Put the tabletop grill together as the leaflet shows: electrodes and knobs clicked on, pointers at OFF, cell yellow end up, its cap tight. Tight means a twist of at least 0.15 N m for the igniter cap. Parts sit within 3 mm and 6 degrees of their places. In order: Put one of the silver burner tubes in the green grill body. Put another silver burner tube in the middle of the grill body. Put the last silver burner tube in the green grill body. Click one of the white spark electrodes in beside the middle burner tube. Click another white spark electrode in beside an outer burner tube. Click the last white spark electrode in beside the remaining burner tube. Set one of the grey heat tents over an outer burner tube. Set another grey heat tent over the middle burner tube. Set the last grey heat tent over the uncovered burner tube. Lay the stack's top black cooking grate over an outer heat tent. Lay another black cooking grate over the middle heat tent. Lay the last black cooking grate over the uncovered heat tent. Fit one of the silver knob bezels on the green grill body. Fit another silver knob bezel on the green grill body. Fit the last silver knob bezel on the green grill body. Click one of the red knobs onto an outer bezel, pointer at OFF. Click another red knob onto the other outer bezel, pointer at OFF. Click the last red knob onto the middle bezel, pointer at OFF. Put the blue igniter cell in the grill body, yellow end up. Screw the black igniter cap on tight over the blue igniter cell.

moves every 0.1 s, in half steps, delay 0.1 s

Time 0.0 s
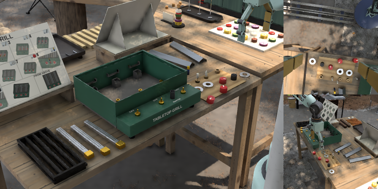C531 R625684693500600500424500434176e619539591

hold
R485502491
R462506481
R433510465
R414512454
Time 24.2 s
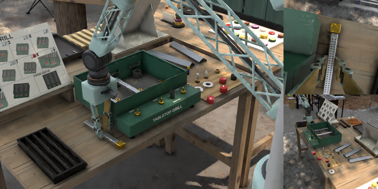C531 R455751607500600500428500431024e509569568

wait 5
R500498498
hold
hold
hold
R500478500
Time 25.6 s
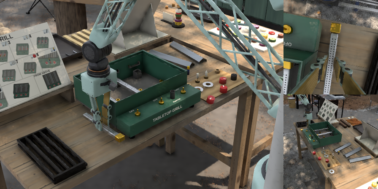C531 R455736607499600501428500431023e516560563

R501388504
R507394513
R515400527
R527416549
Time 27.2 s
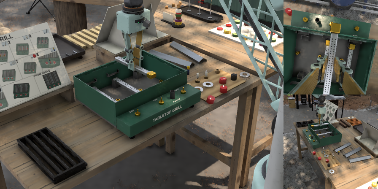C531 R491701667499600499426499433023e549553587

R555520593
R552532590504502499500
R548540583
R541552572504502499500
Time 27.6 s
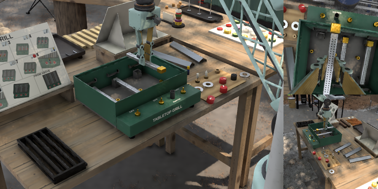C531 R503707686499600498425499434023e553562600

R533562558
R525572543
R518576529
R508566515
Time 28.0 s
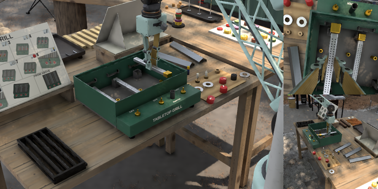C531 R509722696500600499425499434023e554573610

R503548505
R500524500
hold
hold
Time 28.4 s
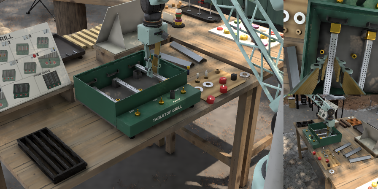C531 R509729697500600500425500434023e553575612

hold
R498514500
R498526500
R498530500
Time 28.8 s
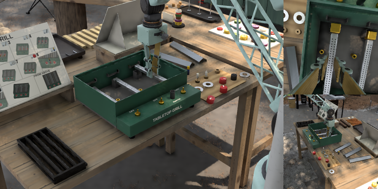C531 R509732697500600500425500434023e552577613

R500522500
R500518500
R500516500
R500510500
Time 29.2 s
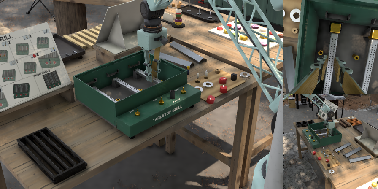C531 R509736697500600500425500434023e552579614

hold
hold
R500502500500500500514
R500502500500500500513
hold
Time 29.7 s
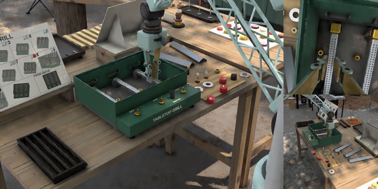C531 R509736697500600500425500434023e552580614

hold
hold
hold
R500490500
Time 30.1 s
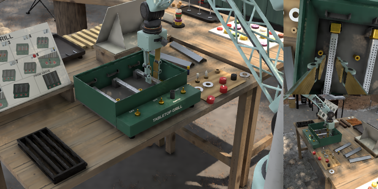C531 R509737697500600500425500434037e552580614

R502470500
R502442500
R504420501
R510412506
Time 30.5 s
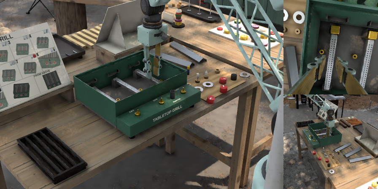C531 R509726697500600501425500434036e554573611

R517416510
R528428514498500499497
R537442517
R547460523
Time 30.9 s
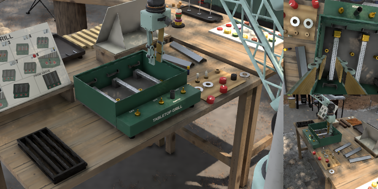C531 R515710700500600501425500434034e559566607

R557474529
R566490533
R573504535
R580520538
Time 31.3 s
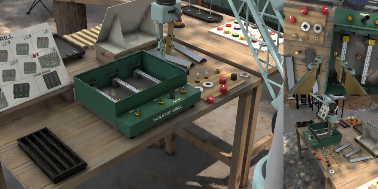C531 R528707706500600500425500434034e567566610

R587532542
R589540541
R589546541
R587550542
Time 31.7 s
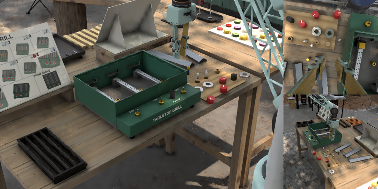C531 R547715715499600499425499434034e577571618

R585554542
R578560538
R568562532
R549558523
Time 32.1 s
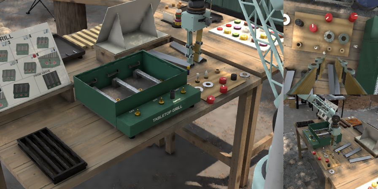C531 R564727723499600499425499434034e585580627

R528548514
R510532506
R502514501
hold
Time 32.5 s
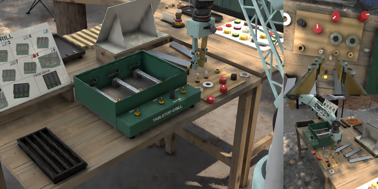C531 R568735725500600499425499434034e587584630

hold
hold
R500518500
R500536500
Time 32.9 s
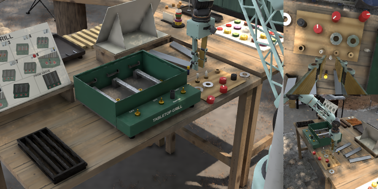C531 R568735725500600500425500434034e587584630

R500550500
R500548500
R500538500
R500528500
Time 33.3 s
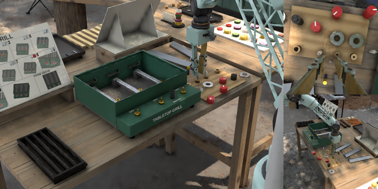C531 R568745725500600499425500434034e586590633

R500514500
hold
hold
R500498500500500500467
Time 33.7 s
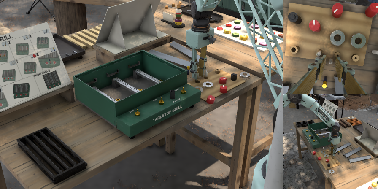C531 R568747725500600500425500434033e586591634

hold
hold
hold
hold
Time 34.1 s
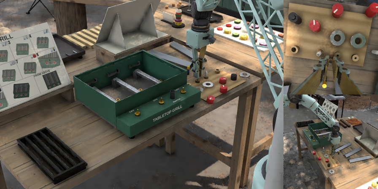C531 R568747725500600500425500434012e586591634

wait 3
R500482500
R498460499
R495432497
R492416494
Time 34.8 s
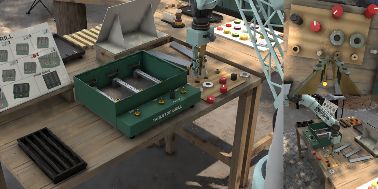C531 R568741725500600500425500434012e586586631

R484408487
R475408484
R463418476
R453424471
